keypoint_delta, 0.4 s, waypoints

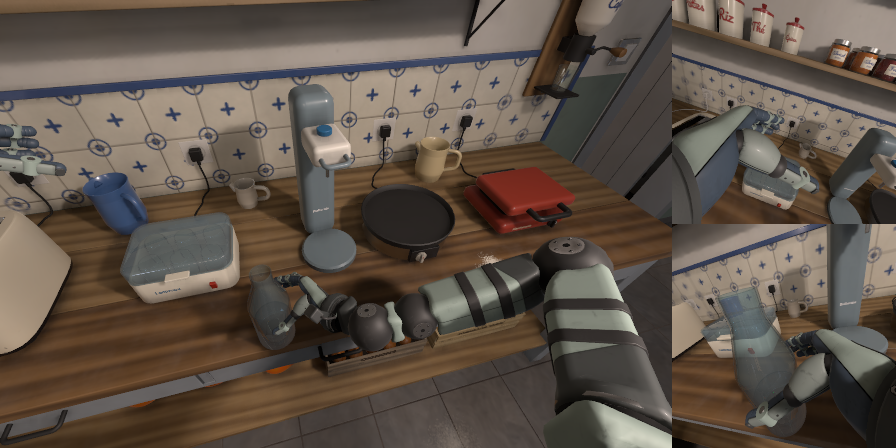R -113 510 308, -88 48 -6, -8 -1 100, 81, tips 13 -19 99, 18 92 103, 3 93 104, -10 94 100. L -316 163 281, 58 44 69, 76 2 -65, 81, tips 13 10 103, 18 -89 104, 3 -89 105, -11 -90 102. Camera 628, 0 69 72, 100 0 0

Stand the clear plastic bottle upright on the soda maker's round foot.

R483509499499499500499499500t500507503i500496502m500492501r500494502 L500500500500500499500500499
